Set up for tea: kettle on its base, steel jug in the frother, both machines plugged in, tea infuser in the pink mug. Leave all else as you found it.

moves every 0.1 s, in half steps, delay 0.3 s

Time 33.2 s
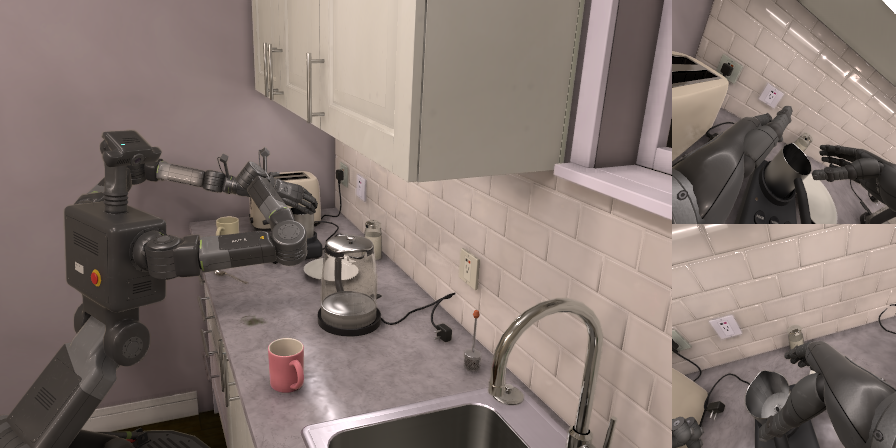C520 R472653723512568572598501482096t515487623i521606624m504606625r487607622l472603603e472653629 L449653742569529433429509430000t564405580i523420605m505416611r487422605l468432591e322636767

Rr502481456l504466454
Rr501498479l500493467
Rl500503488
Rr500500498l501500497
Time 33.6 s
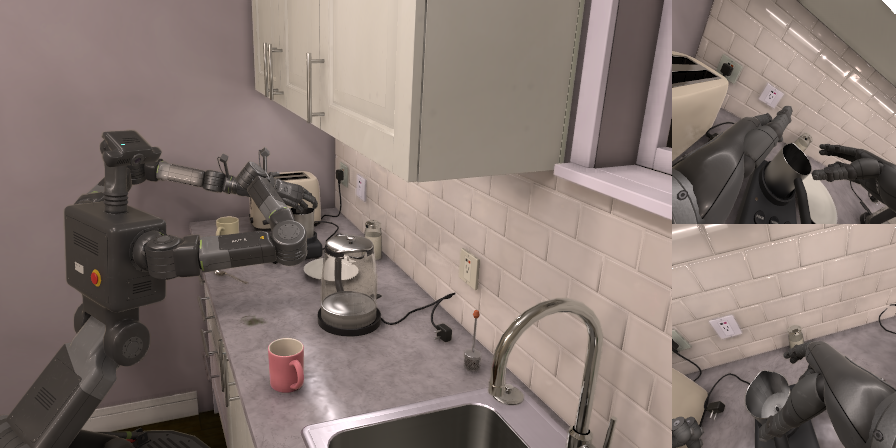C520 R472653723512568572598501482096t515487623i523606624m506606625r489542588l478546595e472653629 L449653742569529433429509430000t564405580i523420605m505416611r487422605l468432591e322636767

Rl501500498
Re499478492
Rl500500498e497452482
Re495438475
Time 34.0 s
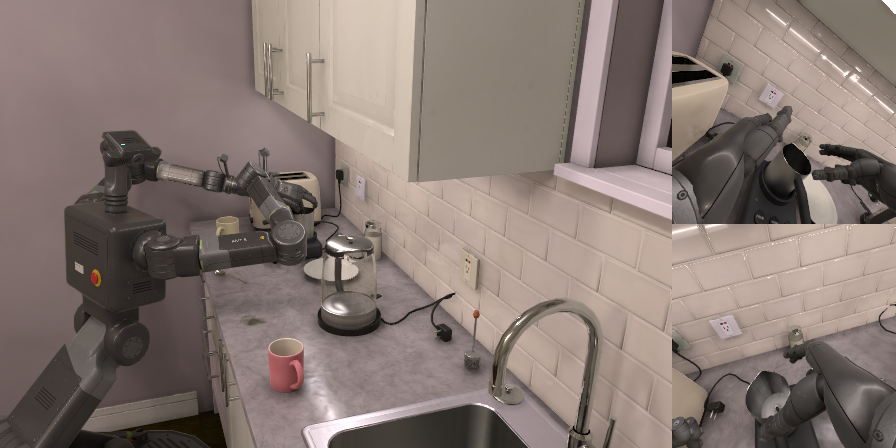C520 R472653723512568572598501482096t515487623i523606624m506606625r490540567l479539562e472653629 L449653742569529433429509430000t564405580i523420605m505416611r487422605l468432591e322636767

Re491434477
hold
Re486438480
Re483434480
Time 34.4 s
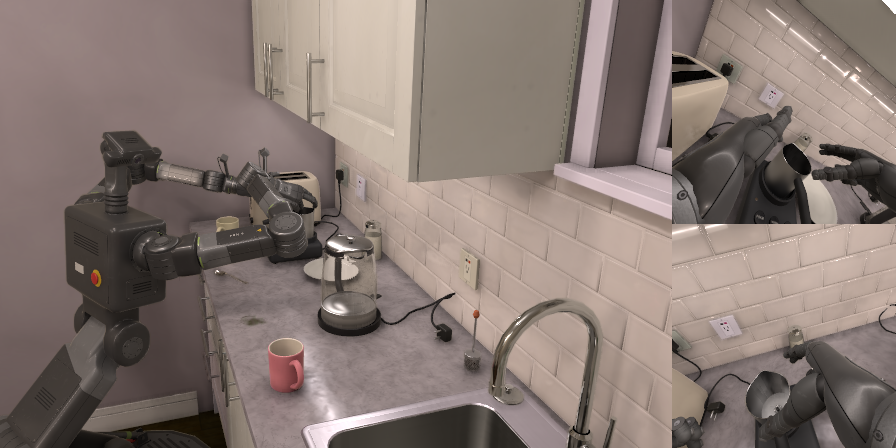C520 R472653723513568572598501482096t515487623i523606624m506606625r490540566l479539560e472645625 L449653742569529433429509430000t564405580i523420605m505416611r487422605l468432591e322636767

Re477426480
Re478438486
Re474436488
Re471438491
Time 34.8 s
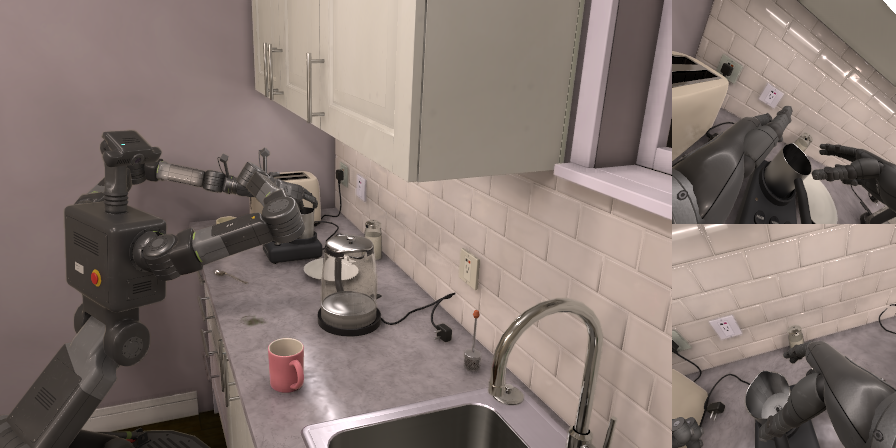C520 R472653723513568572598501482096t515487623i523606624m506606625r490540566l479539560e469633621 L449653742569529433429509430000t564405580i523420605m505416611r487422605l468432591e322636767

Re467438493
Re471448496
R498496499498500499500
hold
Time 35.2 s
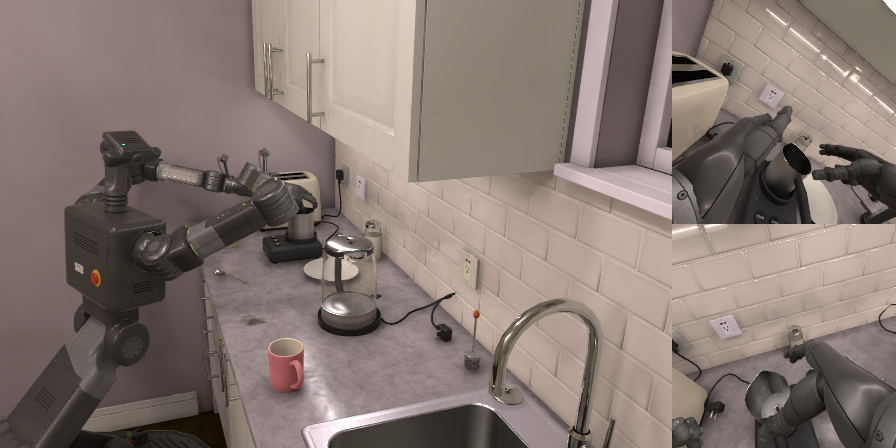C520 R472653723512568572598501482096t515487623i523606624m506606625r490540566l479539560e464621618 L449653742569529433429509430000t564405580i523420605m505416611r487422605l468432591e322636767

R498500499
hold
hold
hold
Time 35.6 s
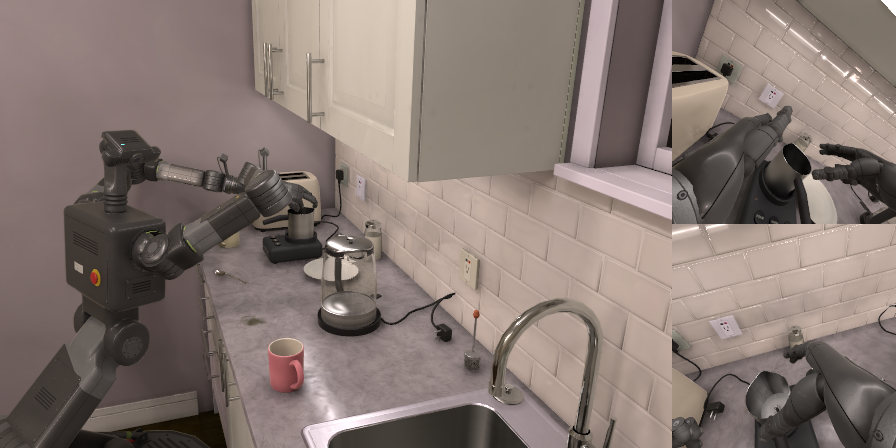C520 R472653723513569572598500482096t515487623i523606624m506606625r490540566l479539560e461614618 L449653742569529433429509430000t564405580i523420605m505416611r487422605l468432591e322635767

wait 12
R503498515499498502500t500509502i500492502m500496500 L492492501501502498500
R510498535497494503500t500514502i500486502m500491500 L485488503505504497500
R520498562493492505500t500515501i500485501m500488500 L475480505508506497500
R527500582492488506500t500511500i500490500m500488500 L469476505510508495500
R528502596489486506500t500503499i500498499m500490500e489506580 L461468509512512492500
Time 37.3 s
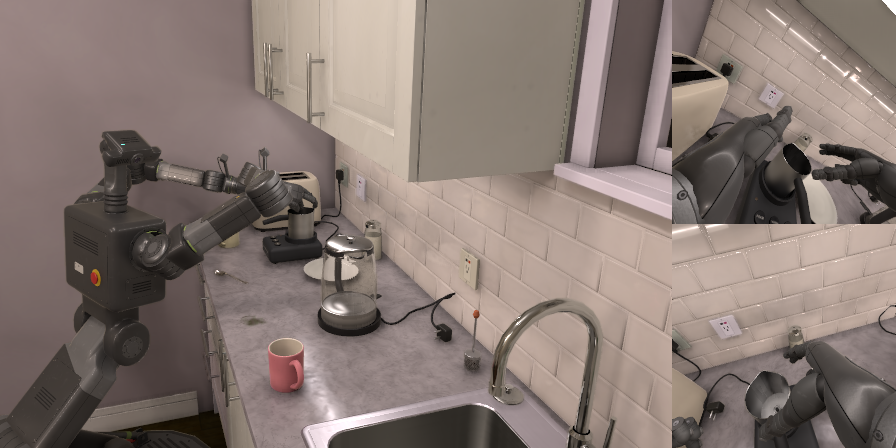C520 R472653724512569572599500483096t515489623i523604625m506605625r490540566l479539560e461614618 L449653742569529433429510431000t564405580i523420605m505416611r487422605l468432591e322635767

R529506601490484505500t500503500i500498500m500495500e485512590 L456464512515514492500
R523512605489484504500t500504500i501500500m500499500 L451458511516514490500
R518518605489482501500t500510500i500496500m500498500r500500498l500500498 L448456511516514490500
R505532602487480497500t500502500i500499500m500499500r500501500l500500499 L448458511516514490500
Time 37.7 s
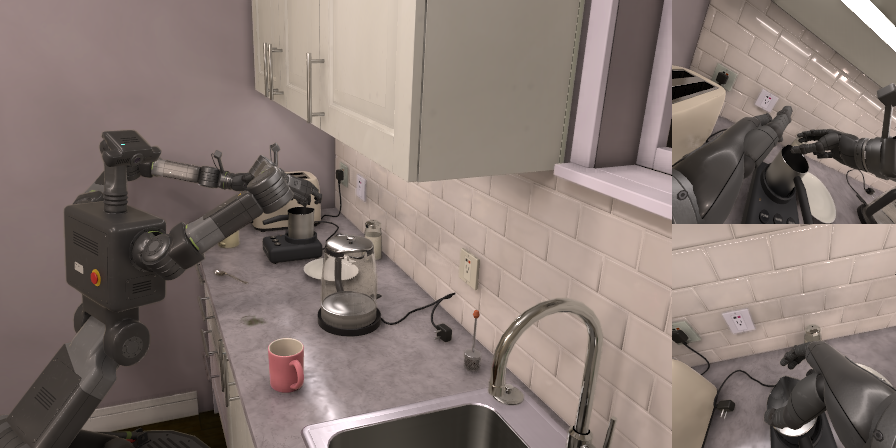C520 R477654739504573568599504490070t515505624i523589626m506591625r490540566l479539560e460615630 L444649743566531431425517436000t564405580i523420605m505416611r487422605l468432591e316632767

R492544598487478494500t500497500r500500501l501500500 L450458509519516490500
R484560586485478493500r500500501l500500501 L452460509518514492500
R480570575482478490500 L457462507515514492500
R483582562481476489500 L462466507512512492500
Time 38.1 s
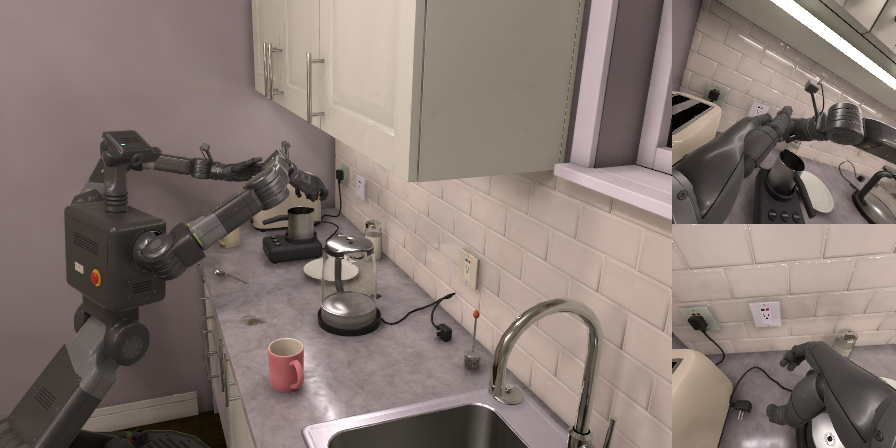C520 R480657757496578562600505500061t515511624i524587625m506588625r490540565l479539559e456621650 L435642745562534429422527444000t564405580i523420605m505416611r487422605l468432591e308626765

R489582549479478490500 L468472504511510494500
R496576536480482493500 L473476503510508495500
R498560524483486496500 L480480501508506497500
R498544514488490495500 L484486500505504497500
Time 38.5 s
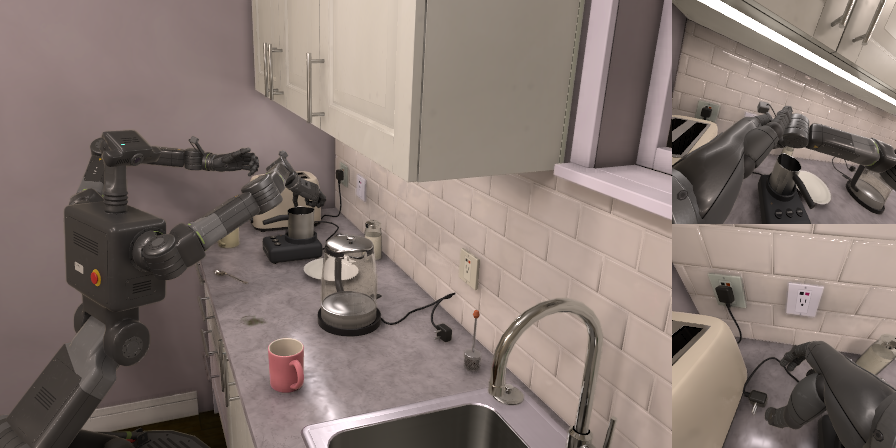C520 R477672775491586550598500518066t515507624i523587626m506588625r490540566l478539560e449631667 L425634748557538427419539456000t564405580i523420605m505416611r487422605l468432591e301622763

R499528507493492496500 L490490499504504498500
R500512500 L495494496
hold
hold
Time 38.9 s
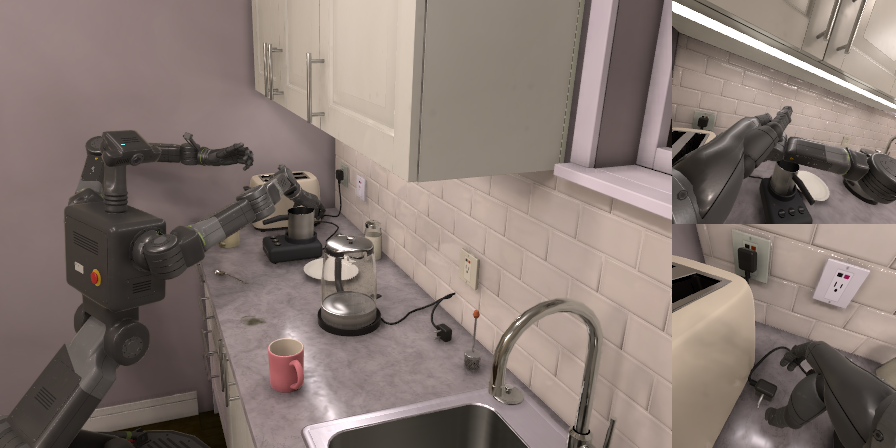C520 R476686781489592537596500528066t515507624i523587626m506588625r490540566l478539560e443641676 L420630749555541427418543462000t564405580i523420605m505416611r487422605l468432591e298621762

R500496497 L500498497
hold
hold
hold
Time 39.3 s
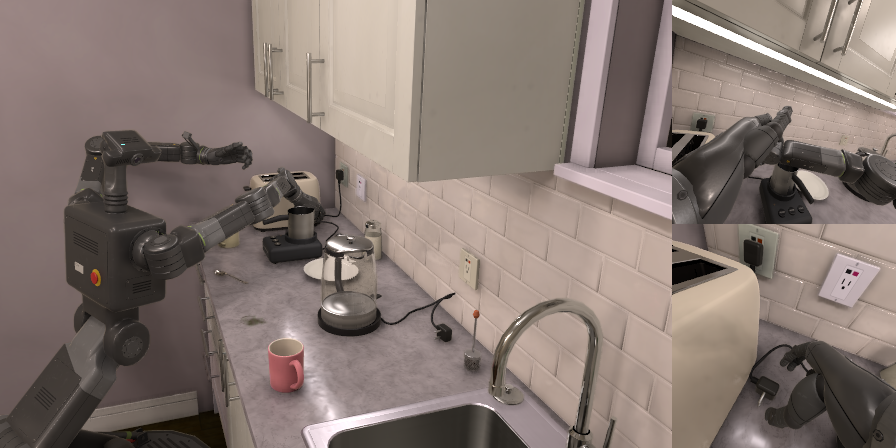C520 R476688781489593536595499530066t515507624i523587626m506588625r490540566l478539560e443642677 L420630749554541427418544464000t564405580i523420605m505416611r487422605l468432591e298621762

R501498496
R502498494 L502498494
L504498493
R502496494
R501496496
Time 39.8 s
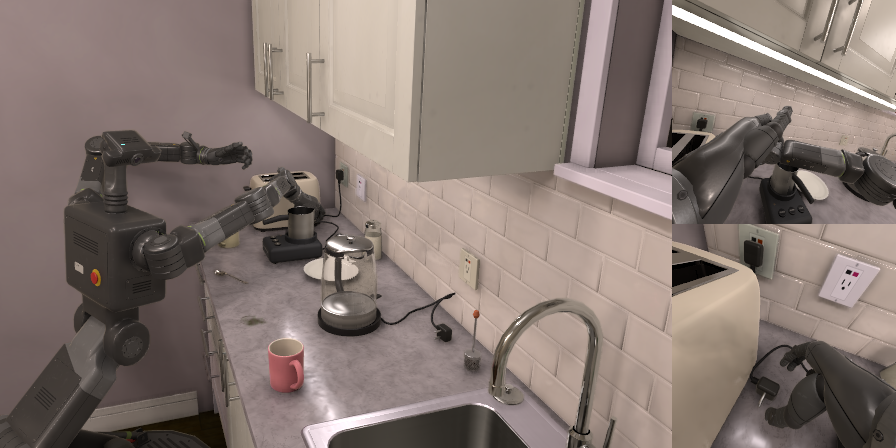C520 R476688781489593536595499530066t515507624i523587626m506588625r490540566l478539560e442642678 L420630749554541427418544464000t564405580i523420605m505416611r487422605l468432591e298621762

hold
hold
R497512500t500505500i500496500m500495500
R495524503499500502500
R495534506i500496500m500495500
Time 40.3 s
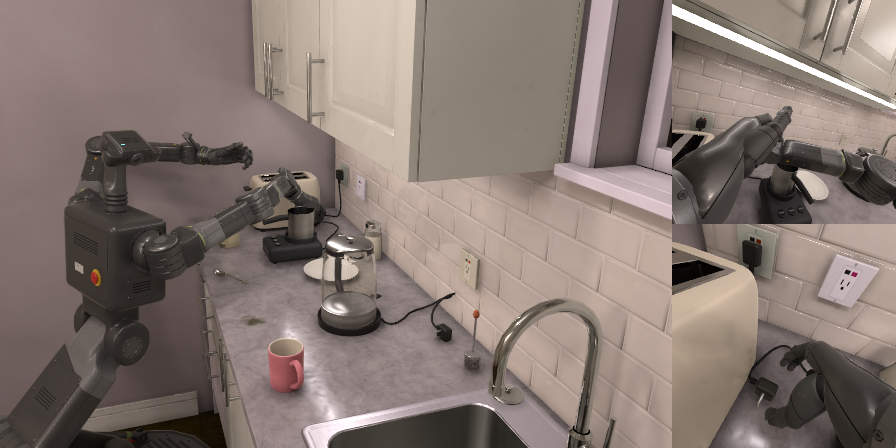C520 R477688781489593536595499530066t515507624i523587626m506588625r490540566l478539560e443642677 L420630749554541427418544464000t564405580i523420605m505416611r487422605l468432591e298621762

R498534506t500504500i500496500m500495500
R496530505t500504500i500495500m500495500
R499520502t500504500i500495500m500495500
R498508499t500504500i500495500m500495500
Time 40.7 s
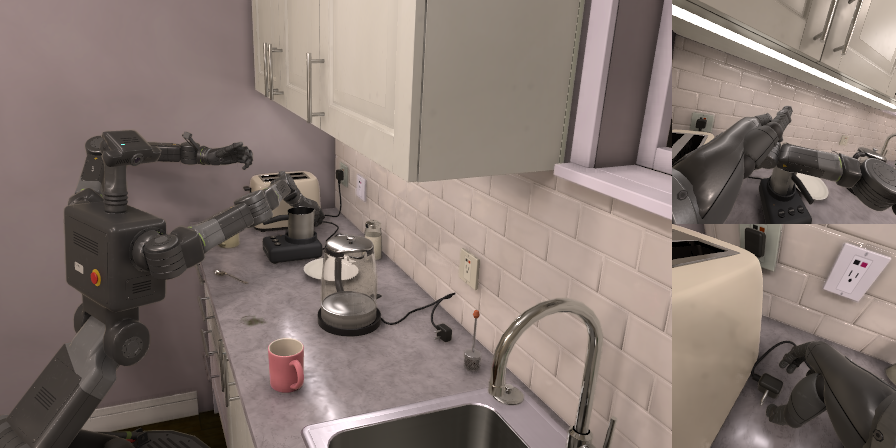C520 R476692782489593535595500530057t515511624i523583626m506583625r490540566l478539560e441645679 L420630749554541427418544464000t564405580i523420605m505416611r487422605l468432591e298621762

Rt500504500i500495500m500495500
R498498496t500504500i500495500m500495500
Rt500504500i500494500m500495500
Rt500504500i500494500m500495500
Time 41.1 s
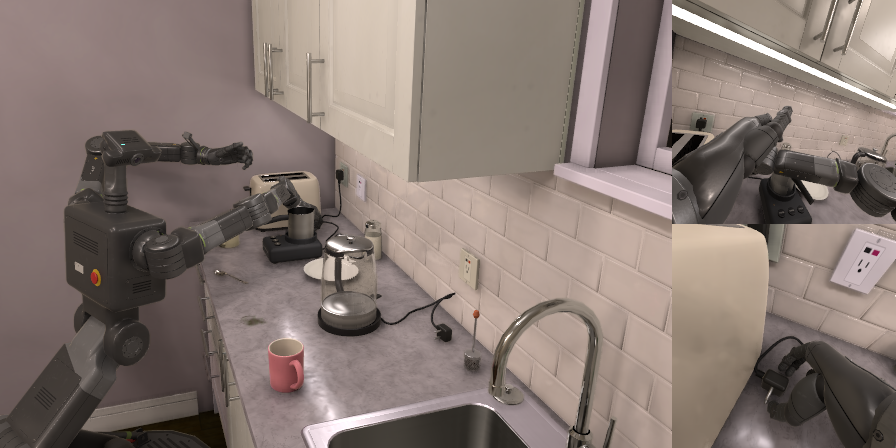C520 R476697783489593535595500530045t515516624i523577626m506576625r490540566l478539560e440648681 L420630749554541427418544464000t564405580i523420605m505416611r487422605l468432591e298621762

Rt500504500i500494500m500495500
Rt500505500i500494500m500495500
Rt500505500i500494500m500495500
Rt500505500i500494500m500495500
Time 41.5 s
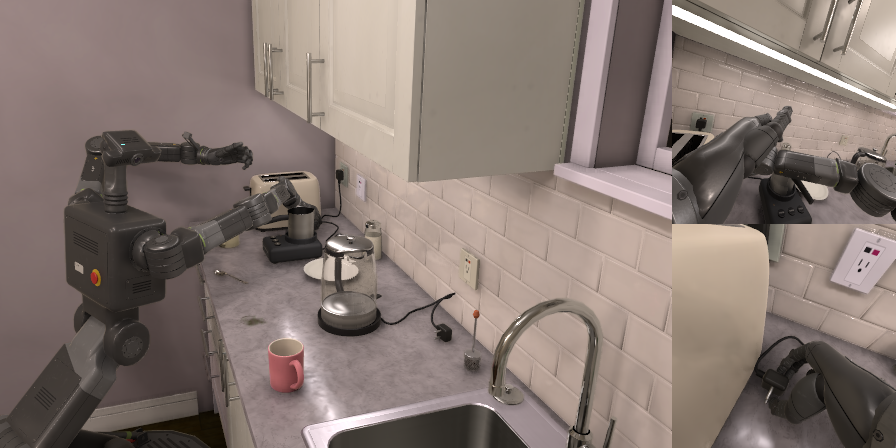C520 R476697783489593535595500530035t515520625i523570626m506570625r490540566l478539560e440648680 L420630749554541427418544464000t564405580i523420605m505416611r487422605l468432591e298621762

Rt500505500i500494500m500495500
Rt500501500i500499500m500495500
Rm500495500
Rt500510498i499493498m500497498
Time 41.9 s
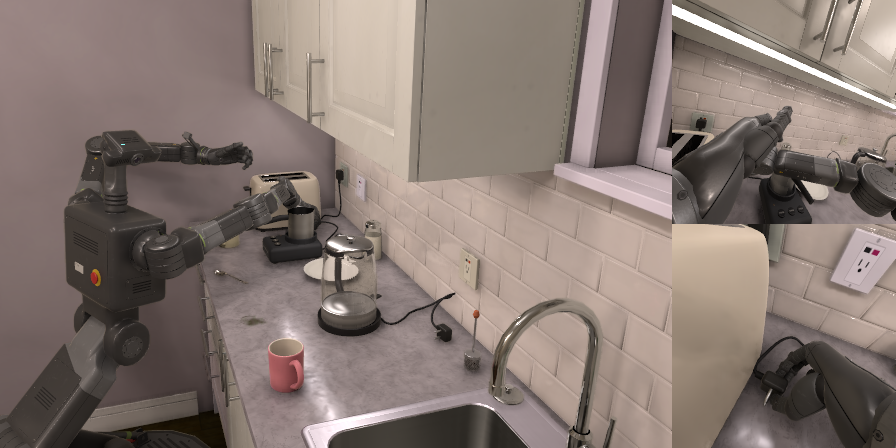C520 R476697783489593535595500530023t515526625i524563626m506563625r490540566l478539560e440648680 L420630749554541427418544464000t564405580i523420605m505416611r487422605l468432591e298621762

Rt502525492i498486495m500492495r500500497l501501498
Rt503537485i497482493m499486492
Rt504538484i497481492m499484492r500500497l501501497
Ri497480492r500500497
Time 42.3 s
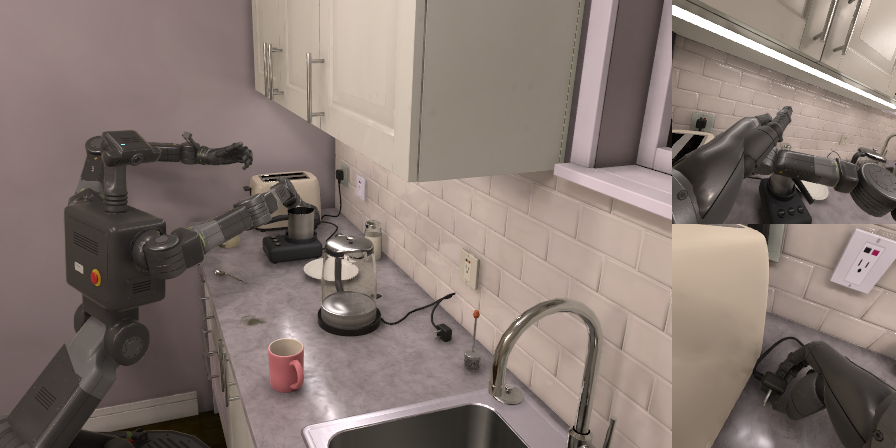C520 R476697783489593535595500530021t515525625i524562626m506560626r490540566l478539560e440648680 L420630749554541427418544464000t564405580i523420605m505416611r487422605l468432591e298621762

Rr500500497l500500498 Lt502502501i500499502
Rt505536484m499483492r500500497l500500498 Lt511520514i500494512m500497504r500505499l500501500
Rr500500497l500500498 Lt507551533i500484518m501491509r500520491l501507497
Lt479579542i501475514m501484512r502531478l506521490
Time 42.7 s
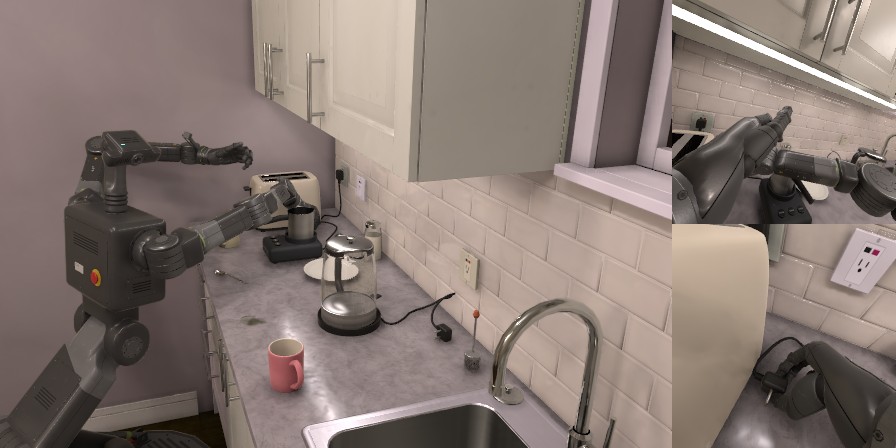C520 R476697783489593535595500530018t514528624i524561626m506561625r490540562l479540556e440648680 L420630749554541427418544464000t564405580i523420605m505416611r487422605l468432591e298621762

Rr500501497l500501498 Lt444585529i501482506m501484509r503529468l509526477
Lt446559512i500496502m501491505r503517474l506521474
Lt471529500i500501501m501495502l505510481
Rr499501499l500501498 Lt492511497r500501494l504501493
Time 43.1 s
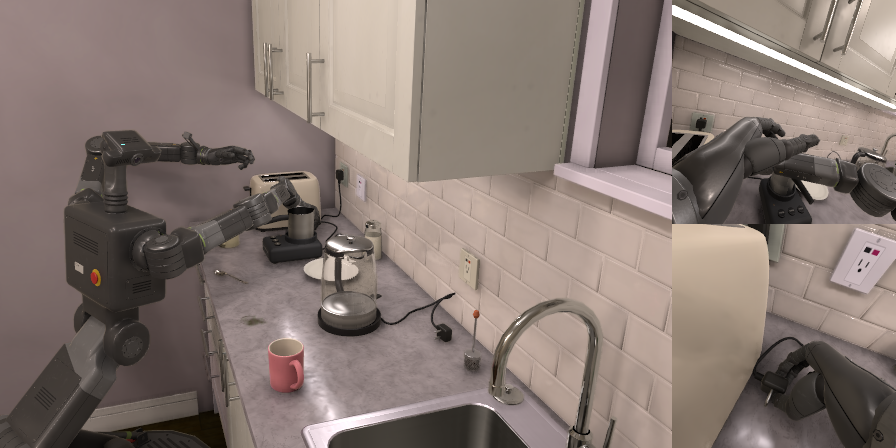C520 R476697783489593535595500530018t514528624i524561626m505561625r490540559l479540554e440648680 L420630749554541427418544464034t571452612i523400623m506405621r487442595l472440588e298621762

Lt495504499m500498500r500501496l502500496
R500488497 Lt495493501i500505501m500506500
R500470497r500502499e496500505 Li500510501m500511500l501500498
R498442493503498497500e509484489 Lt499494502i500504501m500502500
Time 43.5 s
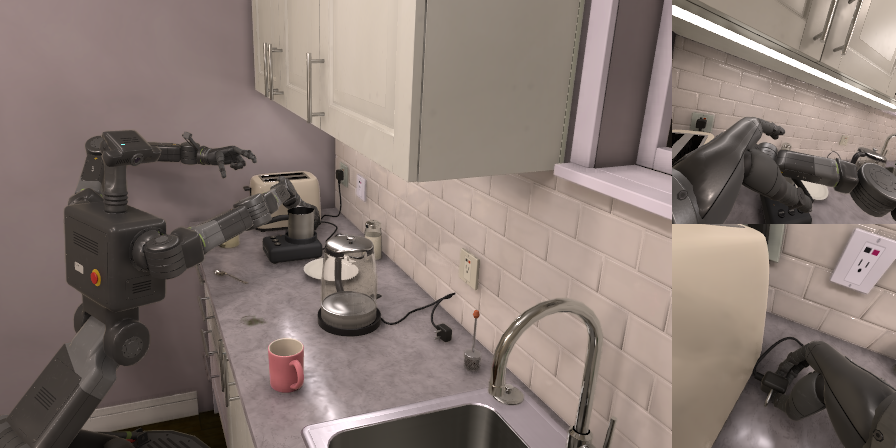C520 R476697783489593535595500530018t514528624i524561626m505561625r490541557l478542552e440648680 L420630749554541427418544464096t520511624i524396625m507394626r490459568l477461562e298621762

R497418482505494494500 Lt500487503i500504501m500504501r500500498l501499498
R498410472510486488500 Lt499499500i500498499m500504500r500500499l501500500
R494426461514478483500 Lm500504500
R491446455515472479500 Lm500502499r500500501l500500501
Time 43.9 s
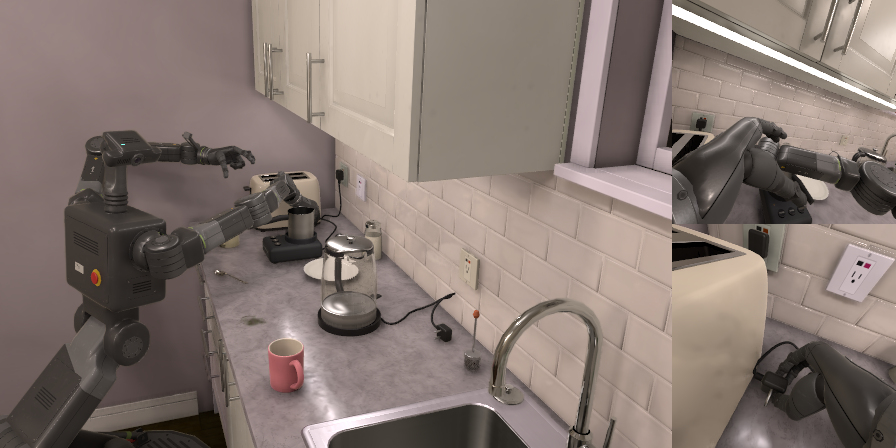C520 R475692783489593536595500530018t514528624i524561626m505561625r490543556l478542551e441647680 L420630749554541427418544464086t516504625i523404627m507402626r490460566l478461560e298621762

R489456454517470477500 Lt500501499i500501499
R490460457517470477500 Lt500498499i500503499
R488462458517470480500 Lt501488501i500506501m500507500r500500499l500500499
R487464463517470480500 L500498497504500498500t500501500i500501500m500501500r500501500l501500500
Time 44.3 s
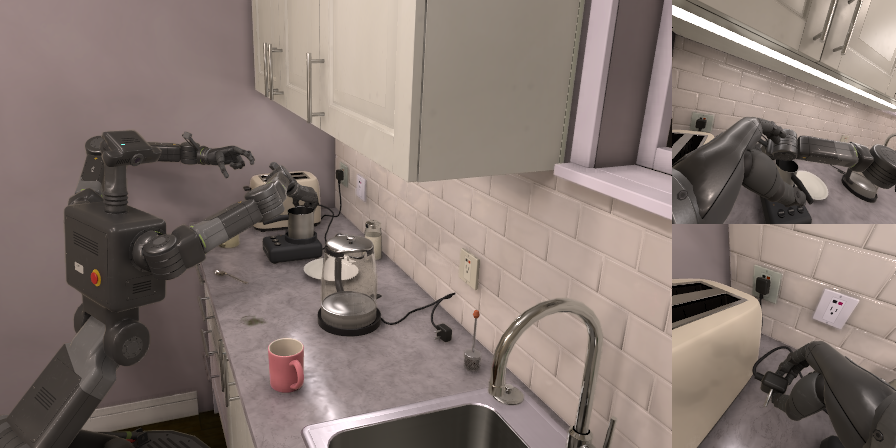C520 R475678777494590542590486542018t515528624i524561626m505561625r490543556l478542551e452636666 L420630748554541427418544464084t515502625i523403626m507405626r490460566l479461559e298621762

R488468465517470480500 L501498498510502495500t500502500m500499500r500501500l501500500
R488470471517468480500 L504500501516504490500r500500501l500500501
R488472474517468480500 L507502501525508487500t500501499
R487474478516468482500 L509502502530510484500
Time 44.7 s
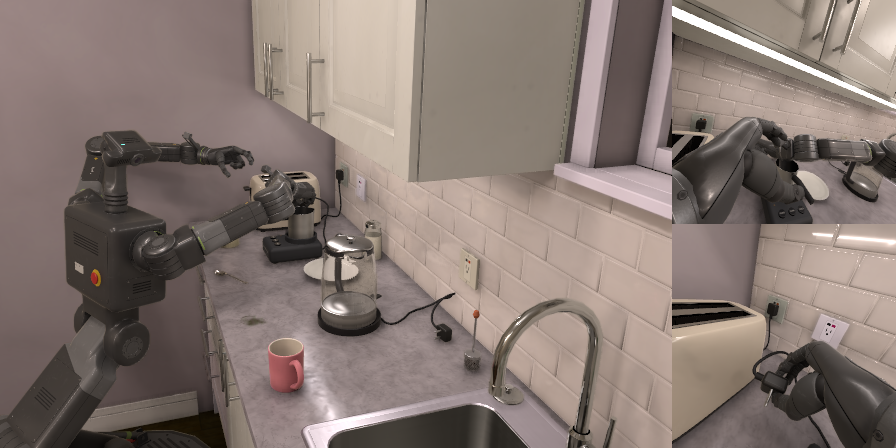C520 R472669769498585553574466558018t515528624i524561626m505561625r490543556l478542551e460632652 L420630749555542427418545464075t515498625i523407626m507408625r490460566l479461559e298621762

R484476481514468481500 L509502502533510481500
R485474484516466482500 L510502503535510480500
R485476484516466482500t506536484i496479491 L509502502535512480500
R485478484516466482500 L509502502535512480500
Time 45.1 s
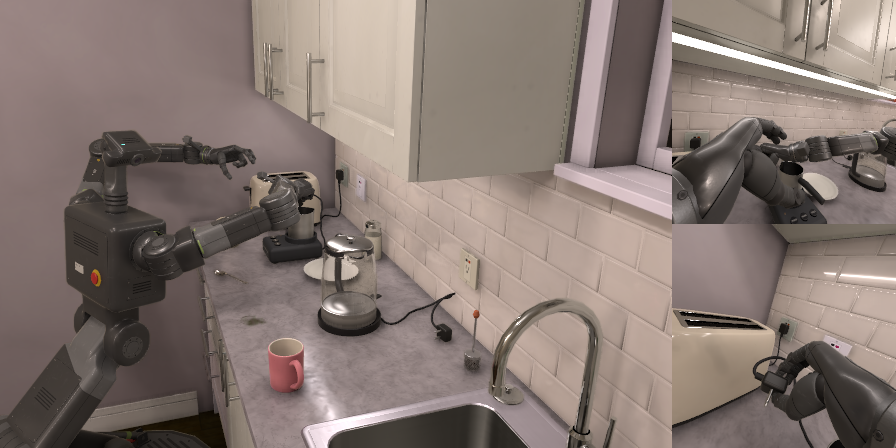C520 R470664765497579561555450567018t515528624i524561626m505561625r490543556l478542551e465633641 L422631750555549432421558478079t515500624i523406625m507406625r490460567l479461560e300624764

R483480486516468482500 L509504502534512479500
R484480488517468480500 L509504502535510480500
R484480488517468480500 L509504502535510480500
R483482486516468482500t501536484m501486493 L509504502535510480500
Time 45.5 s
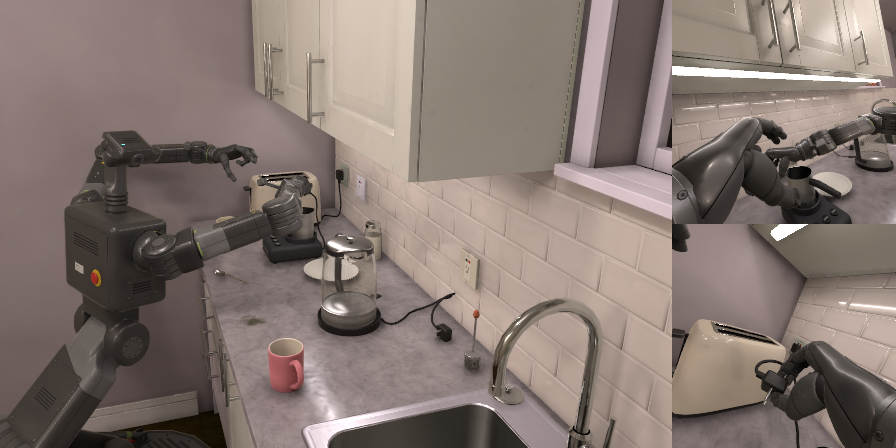C520 R467660763493574567534439571018t516528624i521562626m504560625r490543556l478542551e468635635 L424632751557556440428569496079t515500624i523406625m507406625r490460567l479461560e304627766

R483480486516468482500 L506506502534512482500
R483480486517468480500 L506504502535512480500
R482482487518468479500 L509504502534510479500
R483482486518470479500 L509506502533510481500
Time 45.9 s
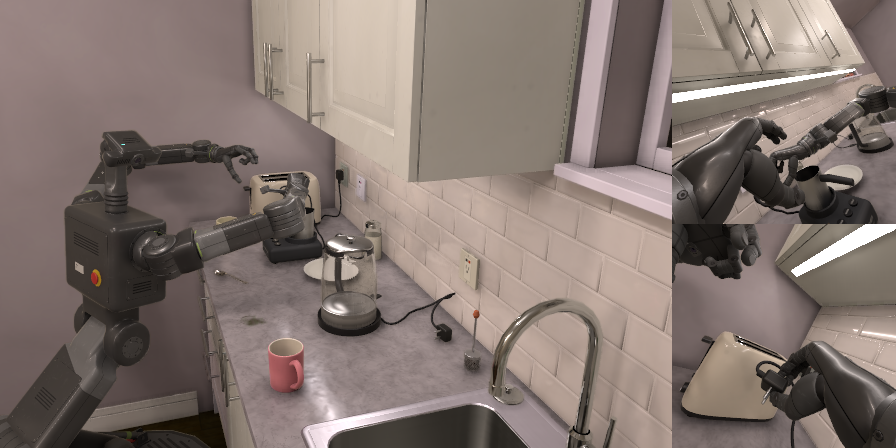C520 R464657761487568572510428569017t518528624i520562626m505559625r490543556l478542551e469636632 L426634752561561449439577519079t515500624i523406625m507406625r490460567l479461560e308630767

R483482486518468479500t500536484 L507504504534512482500
R483482486518470482500e498502511 L507504504535512480500
R482484484518470482500e496496517 L507504501535510480500
R482484484520470480500e493492518 L506506502535510480500
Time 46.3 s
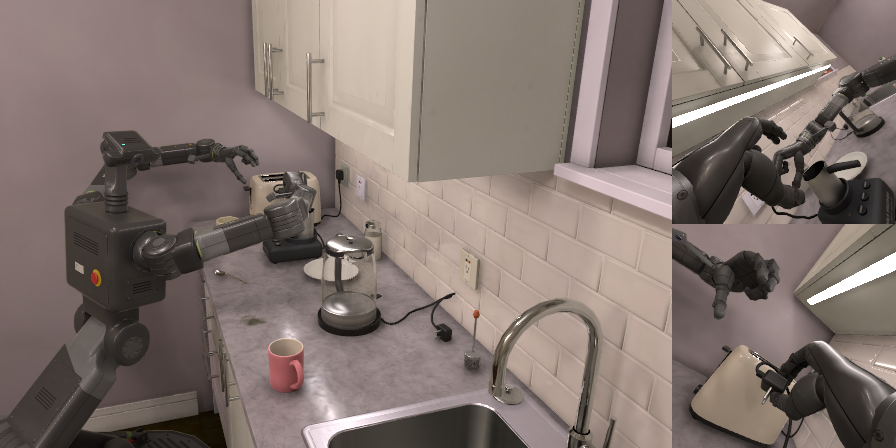C520 R461653759480561576485421559017t517528624i520562626m505559625r490543556l478542551e469636631 L428635753566563460451577542079t515500624i523406625m507406625r490460567l479461560e312632767

R482484484520470480500t500536485m500486493 L506506502535512480500
R485486487517474483500 L507508504534512482500
R485488490515478486500 L509506502533510481500
R488490492512484489500 L507504501534510479500
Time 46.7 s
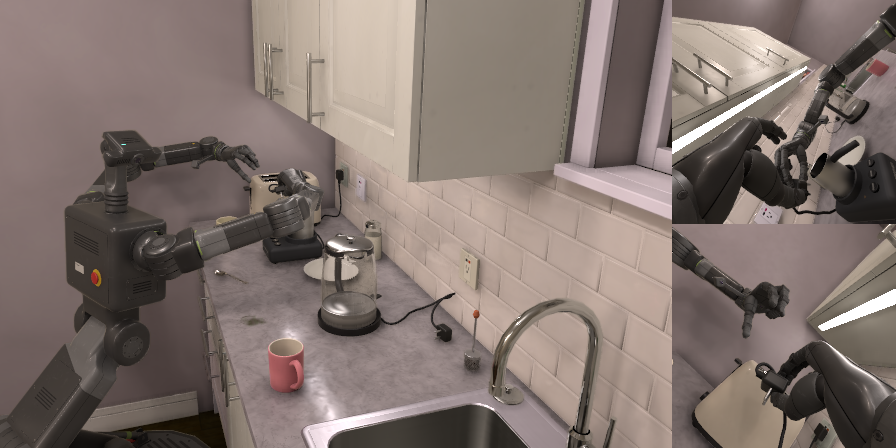C520 R457650755471554579460418541018t516528624i520562626m506559625r490543556l478542551e468636633 L430637755572563471467568566080t515500624i523406625m507406625r490460567l479461560e315633767

R491492492508488491500 L506506502535510480500
R494492495505492494500 L505506504535512480500e517496496
L507506504534510482500
Ri500480492m499484491 L514510502529510485500
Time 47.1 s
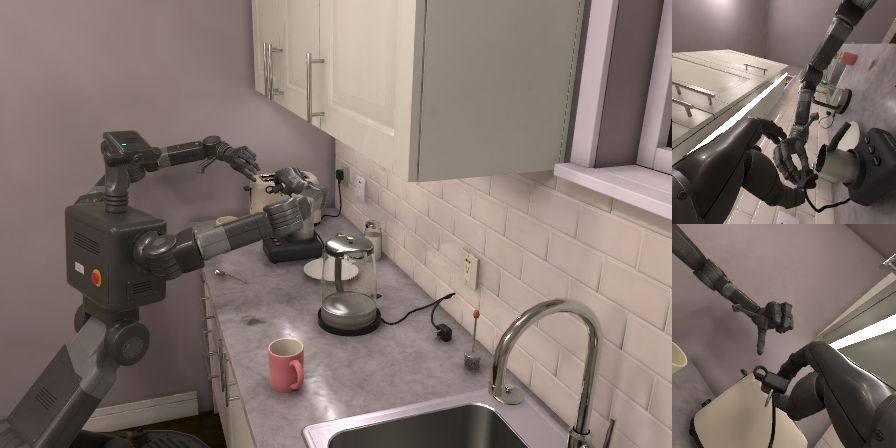C520 R455648754465549580448419527018t513528624i521561626m507560625r490543556l478542551e468637637 L433638756579558480481554582080t515500624i523406625m507406625r490460567l479461560e319635768

L531518498523506488500
L536524494515504492500
Rt508536485i496484494m497481491 L534518495
L520510496
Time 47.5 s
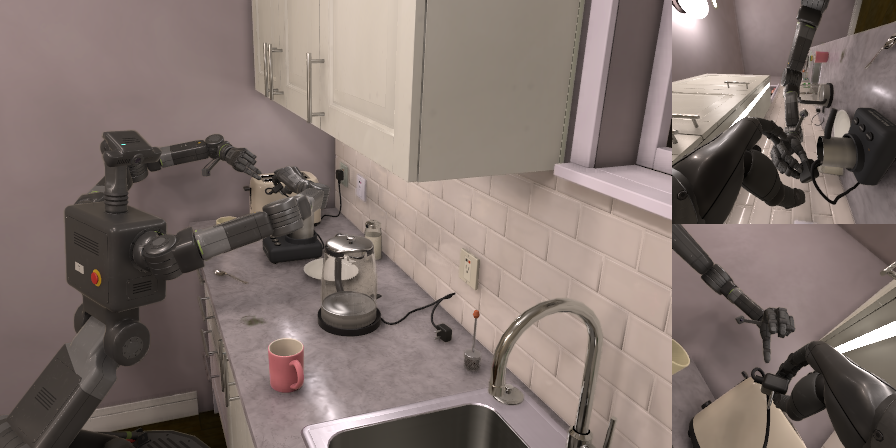C520 R454648753464549579446420525017t511528624i524559625m508562625r490543556l478542551e467637637 L435640757584552486493537593080t515500624i523406625m507406625r490460567l479461560e322634767

Rt512535485m497480490
L498500499
Ri496483492 L496498499
hold
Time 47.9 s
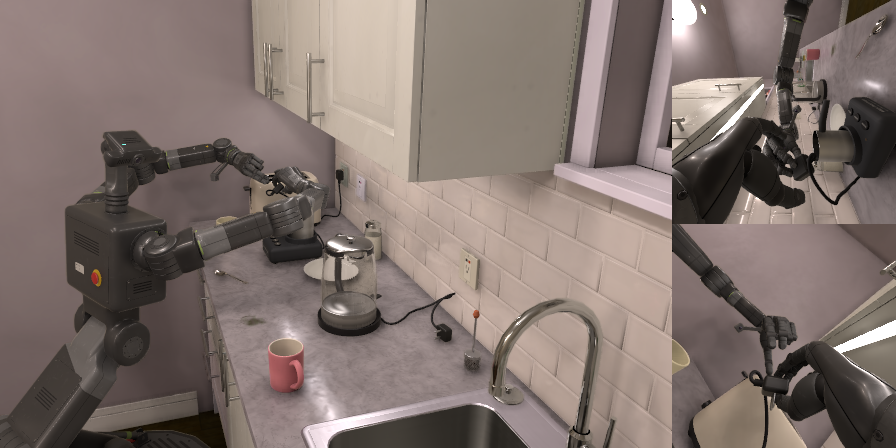C520 R455648754464549579446420525017t509529624i525559626m506563626r490543556l478542551e467637638 L441644756585551488495532594080t515500624i523406625m507406625r490460567l479461560e328636766

Ri496481492m501483491
hold
R496498499 L496498499
R494498500 L494496500
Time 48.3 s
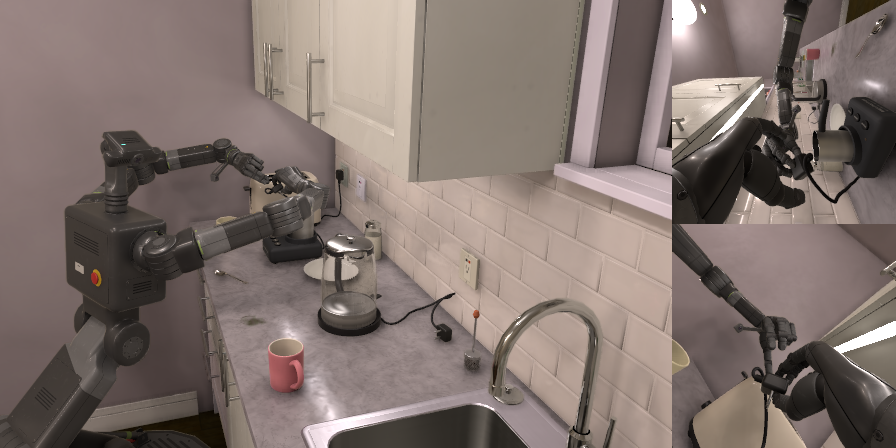C520 R455648753464549579446420525018t513528624i524560626m504561625r490543556l478542551e467637637 L442644756585551488494532594080t515500624i523406625m507406625r490460567l479461560e328636766

hold
hold
Rt508536484
hold
